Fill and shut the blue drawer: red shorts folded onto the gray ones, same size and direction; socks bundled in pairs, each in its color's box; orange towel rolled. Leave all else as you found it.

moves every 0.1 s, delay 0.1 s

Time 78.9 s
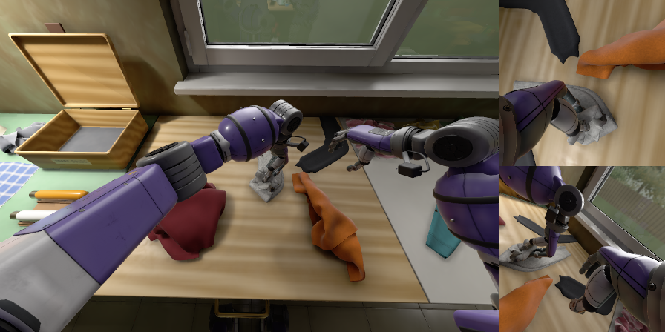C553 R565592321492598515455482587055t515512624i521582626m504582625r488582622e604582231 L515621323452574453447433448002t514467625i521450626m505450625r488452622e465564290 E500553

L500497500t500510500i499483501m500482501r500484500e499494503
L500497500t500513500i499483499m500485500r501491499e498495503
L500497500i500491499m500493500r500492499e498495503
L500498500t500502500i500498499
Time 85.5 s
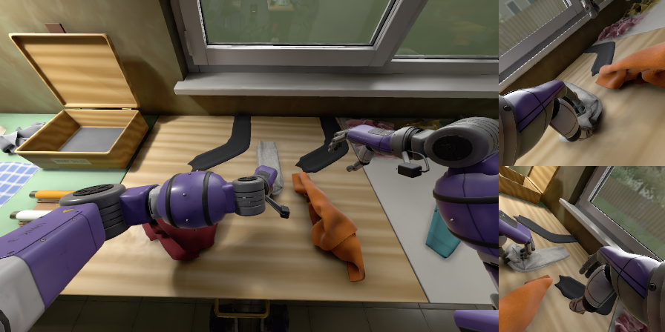C553 R565592321492598515455482587055t515512624i521582626m504582625r488582622e604582231 L514625315505599513464514408029t516476625i521432626m504432626r487434621e427579277 E500553

Lt500494500i500507500m500506500r500505500
Lt500494499i500508499m500506499r500505500
Lt500493499i500509499m500507499r500505500
Lt500493499i500509499m500507499r500505500
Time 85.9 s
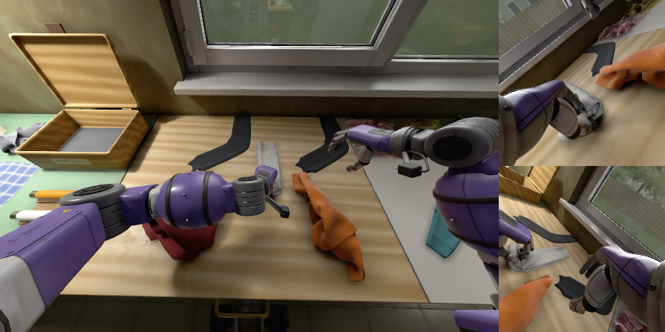C553 R565592321492598515455482587055t515512624i521582626m504582625r488582622e604582231 L514625315506599513464514408020t515472625i521437626m504437626r487440622e427579277 E500553

Li500503499r500506500
Lt499499499m500507499r500506500
Lt500492498i500508498m500503499r500505499
Lt501480494i499515496m501506497
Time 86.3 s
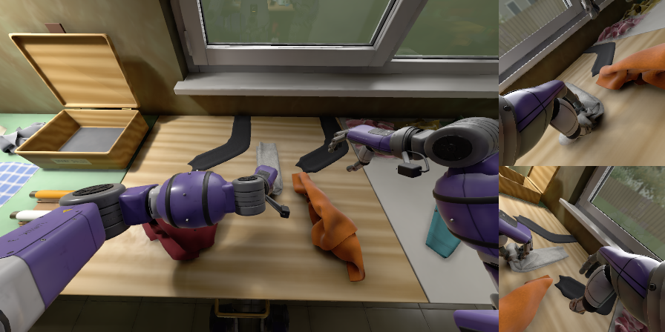C553 R565592321492598515455482587055t515512624i521582626m504582625r488582622e604582231 L514625315506599513464514408017t515472625i521439626m503441626r487445622e427579277 E500553

Lt503469488i499520492m501508495
Lt503468486i498520491m501509495
hold
Li500519492m500508497r501503500
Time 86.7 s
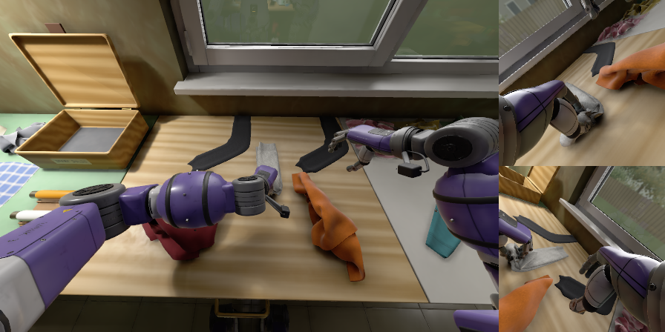C553 R565592321492598515455482587055t515512624i521582626m504582625r488582622e604582231 L514625315506599513463514408008t515466624i517443625m504443624r487446622e427579277 E500553

Lt504471487
Li503520492
Lt502470487m501509496r500504499
hold
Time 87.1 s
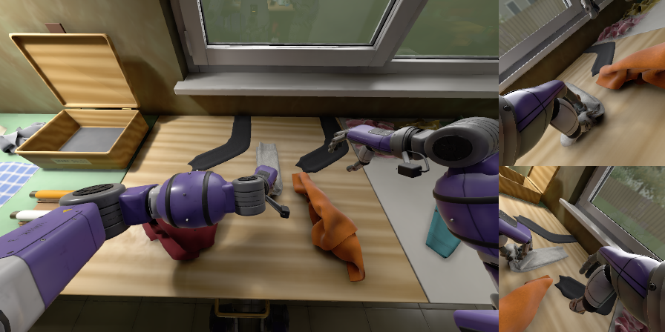C553 R565592321492598515455482587055t515512624i521582626m504582625r488582622e604582231 L514625315505599513464514408008t518467624i528445625m504443625r487446623e427579277 E500553

Lt501468486i491516493r501507497
Lm500509497r501507497
hold
Li493518492
Lt502467486m501509496
Li494519492
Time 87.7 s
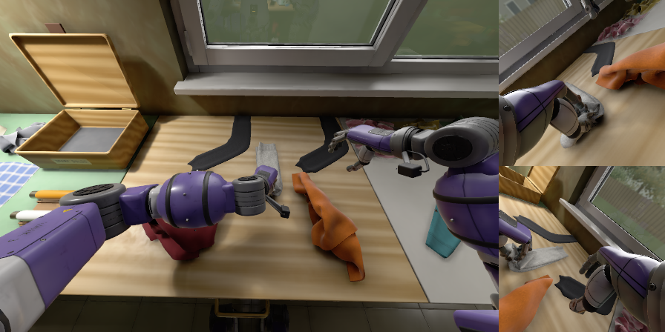C553 R565592321492598516455482587055t515512624i521582626m504582625r488582622e604582231 L514625315505599513463514408008t517468624i526445626m504444625r487449622e427579277 E500553

Lr501505498
Li497520491
Lt503467486i500521491m500509496
Lr501505498
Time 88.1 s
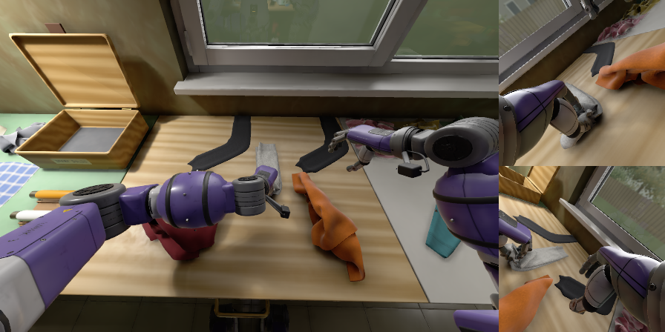C553 R565592321492598516455482587055t515512624i521582626m504582625r488582622e604582231 L515625315505599513463514408007t515467624i519445626m504445625r487450622e427579277 E500553

Li501521491
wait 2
Lt503466485m501509496
L499503499
L500500494499499500500
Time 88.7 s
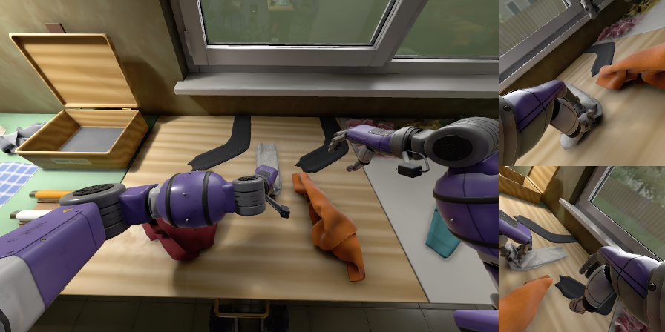C553 R565592321492598515455482587055t515512624i521582626m504582625r488582622e604582231 L514625315505599513463514408007t516467625i522445626m504445624r487450622e427579277 E500553

L500497488499497501500
L500493484498495501500
L500490484497495501500i497521491
L501489491495495501500
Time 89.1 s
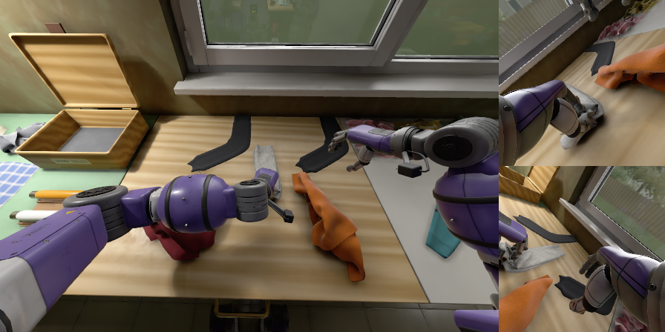C553 R565592321492598515455483587055t515512624i521582626m504582625r488582622e604582231 L514623310504599512467512406007t516467625i522445626m504445625r487451622e428581277 E500553

L502489497493496502500e509494508
L502489501492497502500m501510496e510492510
L502490502492497502500t503465485i496521491e510494509
L502491502492496502500e511495508
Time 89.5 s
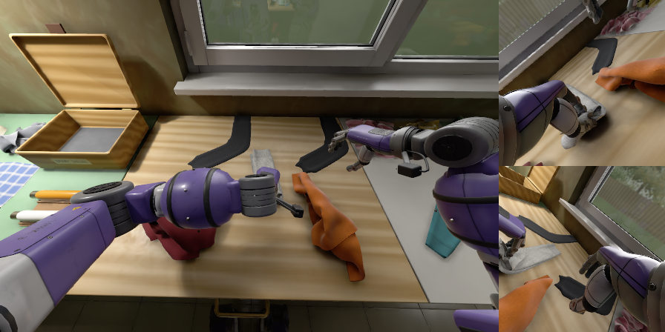C553 R565592321492598516455482587055t515512624i521582626m504582625r488582622e604582231 L515618308501600503473503404007t516468625i524446626m504445625r487451622e431579279 E500553

L502492501492496503500r501504498
L502493501492497503500i499523490
L502495502492497502500
L502496503492497501500t504465485
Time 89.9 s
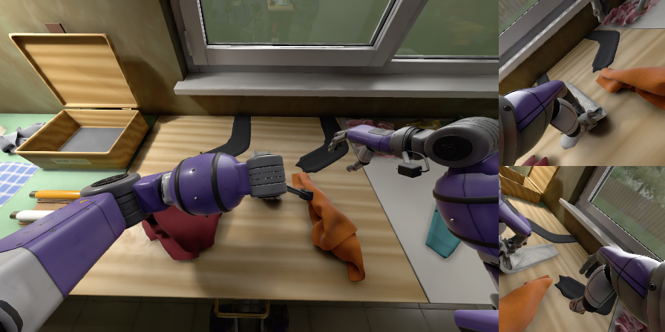C553 R565592321492598516455482587055t515512624i521582626m504582625r488582622e604582231 L515615308498600490478490403007t515467625i520445627m504446625r487451621e436577282 E500553

L501498505492497502500m501510496
L502499508492498502500t503464484
L502498510492498501500
L501498512492498501500t503463484
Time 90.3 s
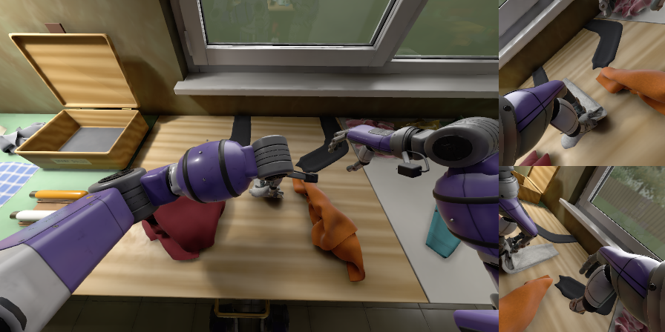C553 R565592321492598515455483588055t515512624i521582626m504582625r488582622e604582231 L516614310496598478482478404007t516468625i521447626m505447625r487452621e440576284 E500553

L501499514492498501500
L501500515491498501500m500510495
L501499515491498501500
L501500515492498502500
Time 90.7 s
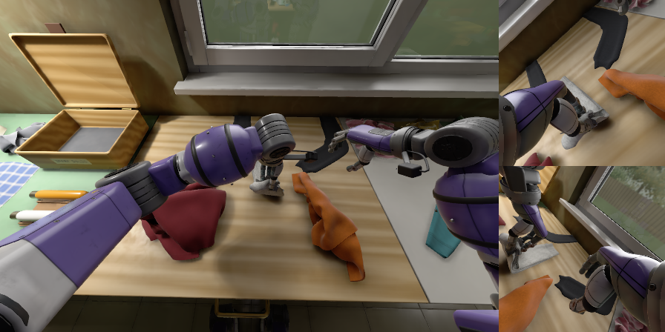C553 R565592321492598515455483588055t515512624i521582626m504582625r488582622e604582231 L517613315495594466486465407007t516468625i521447626m505447625r487452621e444573286 E500553

L501501514492499502500
L501502514492499501500
L501504514492498500500
L501507513492498501500
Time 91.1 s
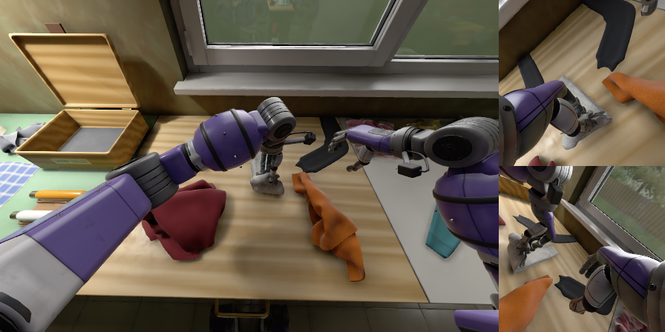C553 R565592321492598515455483588055t515512624i521582626m504582625r488582622e604582231 L517613321494588454488453412006t516468625i521447626m505447625r487452621e450570288 E500553

L501508513492499501500
L502510514492499501500
L501512514492499501500e519486505
L501511511493499501500e515486505
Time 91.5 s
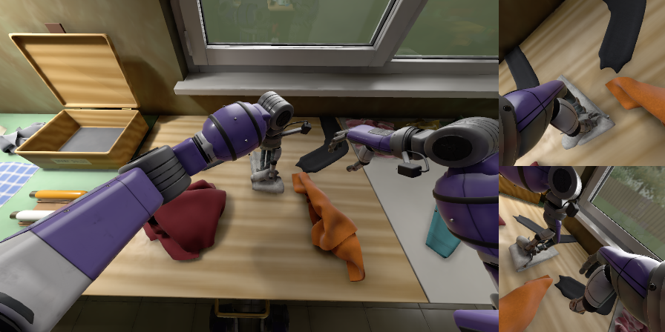C553 R565592321492598515455483588055t515512624i521582626m504582625r488582622e604582231 L518616326494581442491442419006t516468625i521447626m505447625r488452621e457567290 E500553

L500508509495499500500e513489504
L500505505e507495502
hold
hold
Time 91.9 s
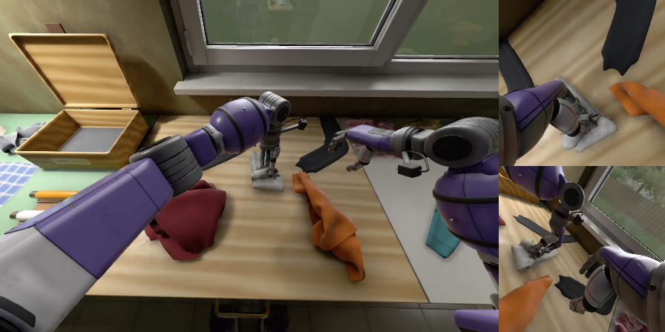C553 R565592321492598516455482587055t515512624i521582626m504582625r488582622e604582231 L518620330494576436492436424006t516468625i521447626m505447625r488452621e463562292 E500553

hold
hold
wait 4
L500499500t503464485i498520491m500509496r501502499
L500497501t502477492i499509496m500500498r500494500
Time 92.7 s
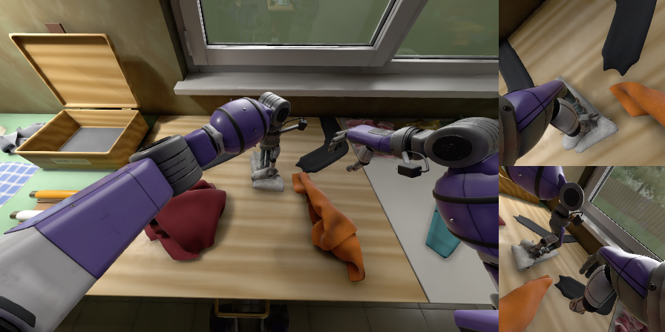C553 R565592321492598515455482587055t515512624i521582626m504582625r488582622e604582231 L518620330494577436492436424006t516468625i521447626m505447625r488452621e463562292 E500553

L500496502t500498497i500492499m500489499r499484501e500493503
L501497501t500509499i500483500m500487500r500480501e500491504
L500497502t499512499i500484499m500486500r501486500e500493503
L500497502t499512500i500487498m499488500r500490499e500495503
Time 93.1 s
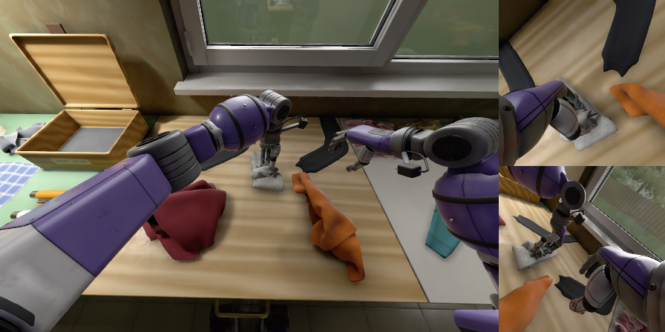C553 R565592321492598516455482587055t515512624i521582626m504582625r488582622e604582231 L518619330494577436492436424023t515473624i521434626m504435625r487434622e462560293 E500553

Lt500505500i500496499m500495500r500496499
Lt500500501r500498500
Lt500498500
Li500501500m500501500
hold
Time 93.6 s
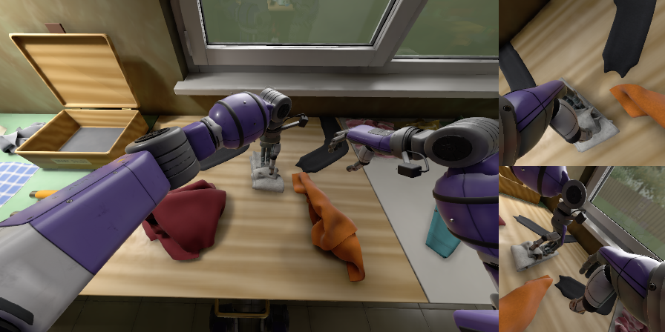C553 R565592321492598515455482587055t515512624i521582626m504582625r488582622e604582231 L518618331494577436492436424036t515478624i521427625m504428625r488428622e462559293 E500553

hold
L500491504502500500500t500505500i500496500m500495500r500495500e497492503
L501483509506500500500t500511500i500490500m500490500r500489500e493486506
L501478509509500499500t500511500i500489500m500489500r500489500e487487507
L500479505510500499500t500508500e483492505
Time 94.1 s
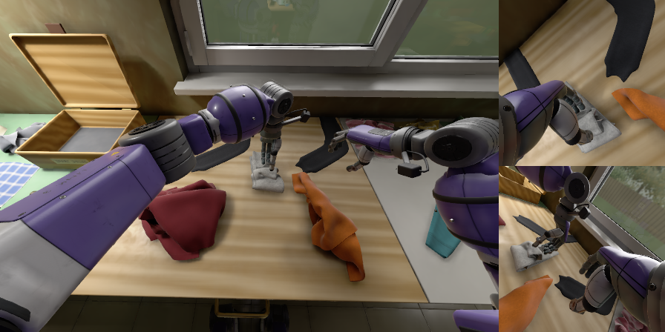C553 R565592321492598515455482587055t515512624i521582626m504582625r488582622e604582231 L518613333494580441492441420050t515485624i521421625m504421625r488420622e461556294 E500553

L500481502511500499500e482494503
L500484499512500499500
L500486497512500499500
L499488496512500499500
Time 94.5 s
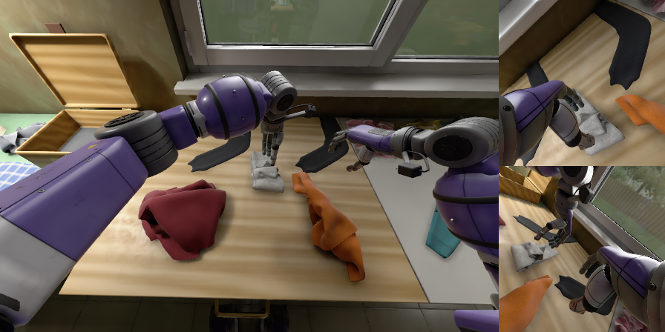C553 R565592321492598516455482587055t515512624i521582626m504582625r488582622e604582231 L518606334495590456491456411060t515491624i521416625m504416625r488416622e453553296 E500553

L499489495512500498500
L500491493511500498500
L500493491511500499500
L499495490511500499500
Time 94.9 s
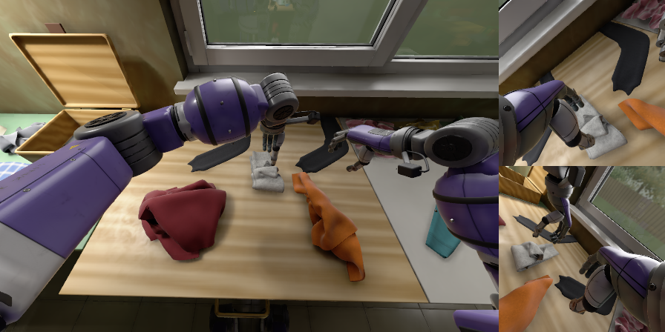C553 R565592321492598515455482587055t515512624i521582626m504582625r488582622e604582231 L518601332498596473490473404060t515491624i521416625m504416625r488416622e446553296 E500553

L499497491509500499500
L500499492507500500500
L500500495
hold
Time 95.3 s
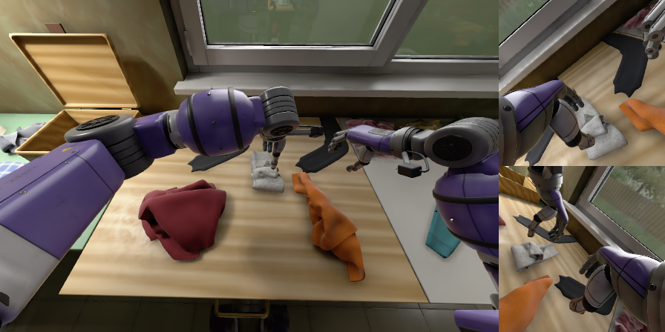C553 R565592321492598515455482587055t515512624i521582626m504582625r488582622e604582231 L518600329499599486490486401060t515491624i521416625m504416625r488416622e442554295 E500553

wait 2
Lt505498501i500496500m500499500
Lt531481499i501483498m500488502r499495500
Lt551457486i503460488m500464498r499485500
Lt547437468i504456481m500451490r497464494
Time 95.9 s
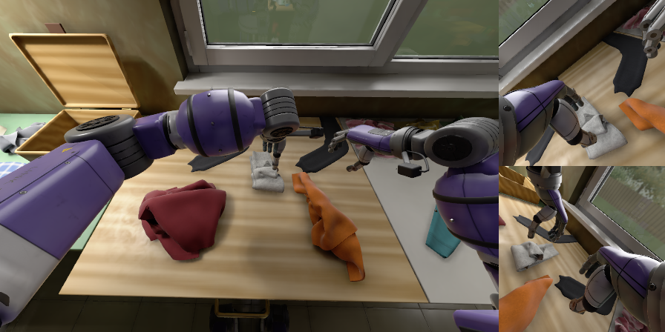C553 R565592321492598515455482587055t515512624i521582626m504582625r488582622e604582231 L518600329499599486490486402061t526486625i521409625m504412626r488414622e442554295 E500553

Lt516431456i504465478m500454482r496449479
Lt488446462i503481484m500473484r496461478
Lt482471480i501491491
Lt489490494i501496495m500491491r499493493
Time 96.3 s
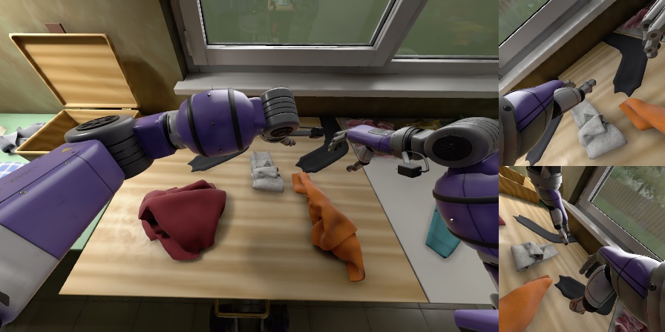C553 R565592321492598515455482587055t515512624i521582626m504582625r488582622e604582231 L518600329499599486490486402035t568407581i526361601m504355611r483362605e442554295 E500553

Lt495497499i500498498r500497497
L499501494502499500500
L498504483506499499500t498499501
L497508473509498499500e492508496
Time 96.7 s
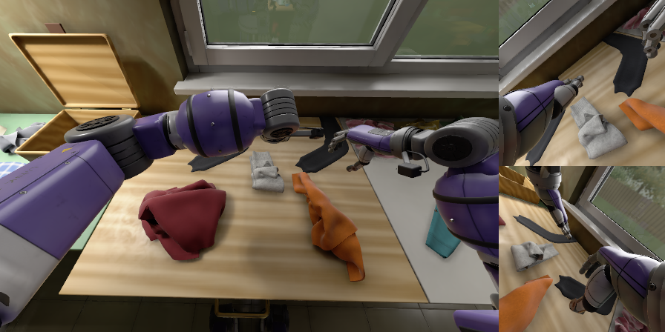C553 R565592321492598515455483587055t515512624i521582626m504582625r488582622e604582231 L518600328499599487491487401030t556396574i527356597m504347602r482355598e441554295 E500553

L496513467512498500500t500499500i500500499e494511495
L496517466514498500500e498516493
L496521469514497500500t501500499i500500499e502519492
L497523475514497500500t499499500
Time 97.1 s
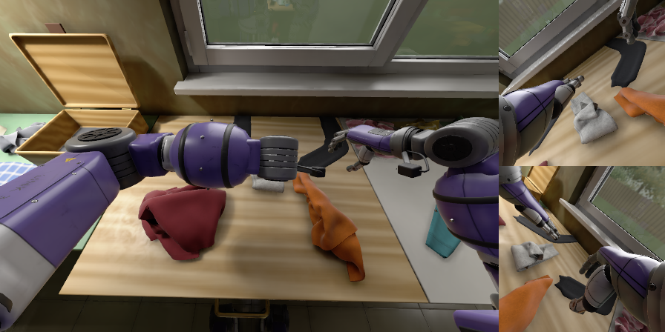C553 R565592321492598515455482587055t515512624i521582626m504582625r488582622e604582231 L516605316500600505494505400030t557397575i527357597m504346602r482355598e439560293 E500553

L498526480514497499500t501500500i500500501
L499527487514498499500t501500500
L500530492514499500500e510518491
L500534497513499500500t499500500e511517491
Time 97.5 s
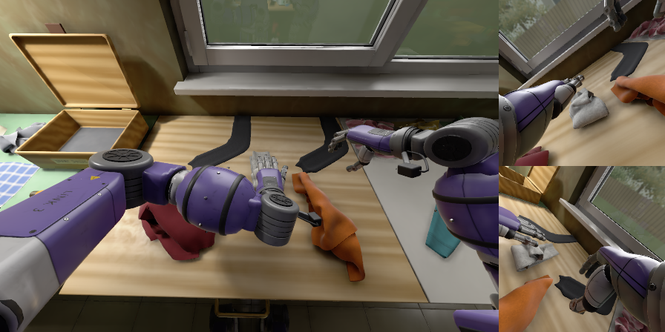C553 R565592321492598515455483587055t515512624i521582626m504582625r488582622e604582231 L515616308501596526498526404030t557397574i527356597m504346602r482355598e441569289 E500553

L500537501512499500500i500500499e509521487
L500536503509500500500e504524483
L500527505504500500500i500500499e500518486
L499517505
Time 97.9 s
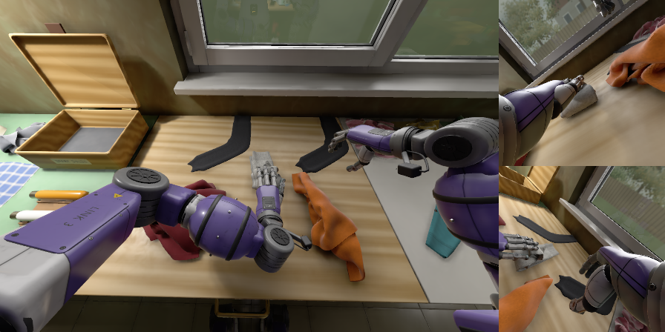C553 R565592321492598515455483588055t515512624i521582626m504582625r488582622e604582231 L515631308501590543499543410030t556396574i527357597m504346602r482355598e444578283 E500553

hold
Li500500501
L500500500
hold
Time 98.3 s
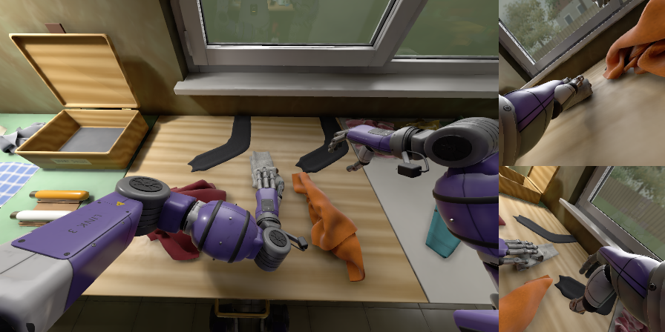C553 R565592321492598515455482587055t515512624i521582626m504582625r488582622e604582231 L515635309501590544499544410030t556396574i527356596m504346602r482355598e444580281 E500553

hold
hold
L500500506
L500501512
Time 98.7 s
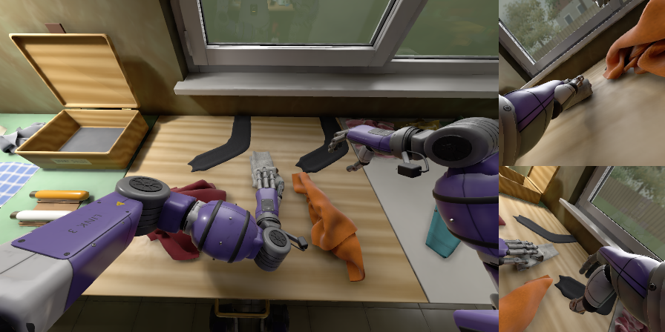C553 R565592321492598515455482587055t515512624i521582626m504582625r488582622e604582231 L515635310501590544499544410030t556396574i527356597m504346602r482355598e444580281 E500553

L500501518
L500501521
L500501521
L499501522e500493506
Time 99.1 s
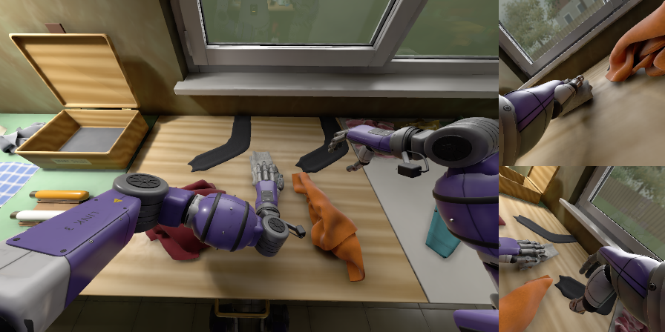C553 R565592321492598515455482587055t515512624i521582626m504582625r488582622e604582231 L515636318500590544499544410030t556396574i527356597m504346602r482355598e444579282 E500553

L500502522e501492506
L500501522e502494504
L500501522e502495504
L500501521
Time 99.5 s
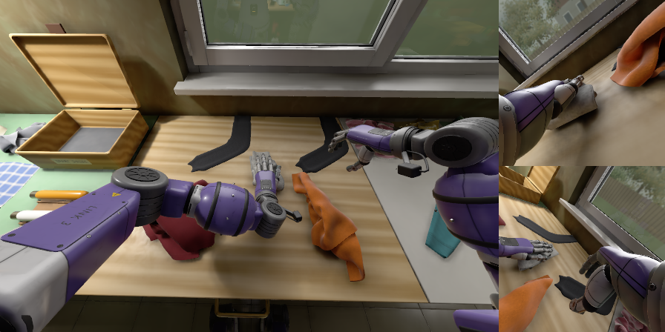C553 R565592321492598516455482587055t515512624i521582626m504582625r488582622e604582231 L515637328500590543499543410030t556396574i527356597m504346602r482355598e444576284 E500553

L500501518
L500500512
L500500506
hold
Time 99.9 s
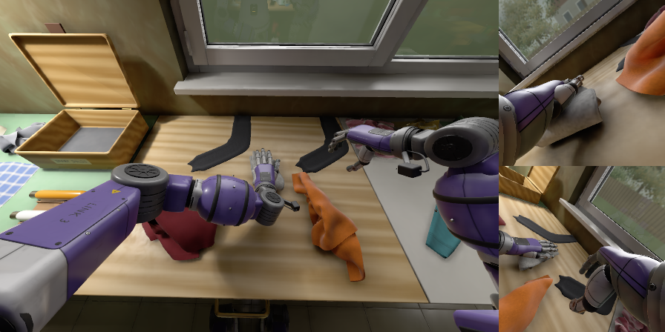C553 R565592321492598515455482588055t515512624i521582626m504582625r488582622e604582231 L515637334500590543499543410030t556396574i527356597m504346602r482355598e445575285 E500553

hold
hold
L500491500498500500500
L500480500496500500500
L500471501494501500500e492481511
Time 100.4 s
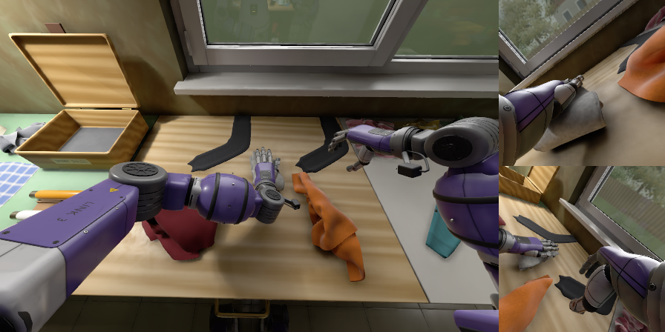C553 R565592321492598515455482587055t515512624i521582626m504582625r488582622e604582231 L515634334501591542499542409030t556396574i527356597m504346602r482355598e445574286 E500553

L500467500492502500500e490477512
L500465496490503501500e489478511
L498467490489503501500e488479509
L497468484489503501500e488481507
